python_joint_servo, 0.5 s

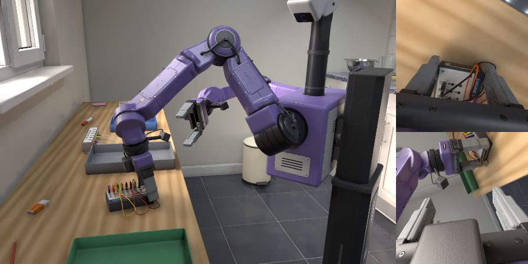R joints 99 4 89 94 122 23 -123, 353 291 161, -16 94 -31, -2 -32 -95, 94. L joints 146 -3 -52 112 55 -76 14, 342 473 30, -11 -18 -98, -87 50 0, 70. Torso joints 570. Camera -269 1091 459, 56 -78 -29, -81 -58 0
right.servo_j([1.721, 0.073, 1.552, 1.647, 2.131, 0.396, -2.140])
right.gripper.move(0.094)
left.servo_j([2.553, -0.050, -0.899, 1.961, 0.956, -1.334, 0.244])
left.gripper.move(0.070)
torso.move(0.570)

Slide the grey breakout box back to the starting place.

right.servo_j([1.720, 0.072, 1.552, 1.645, 2.131, 0.397, -2.142])
left.servo_j([2.452, 0.128, -1.019, 1.746, 1.105, -1.402, 0.752])
left.gripper.move(0.060)
